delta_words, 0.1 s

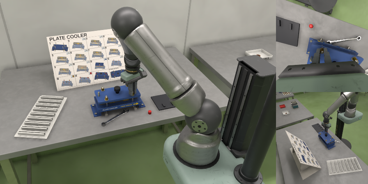R -15 751 1078, 0 100 0, -76 0 -65, 12. Camera 856, 1 57 82, 100 -2 0

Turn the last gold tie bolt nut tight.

R right 0 cw 2 close 12
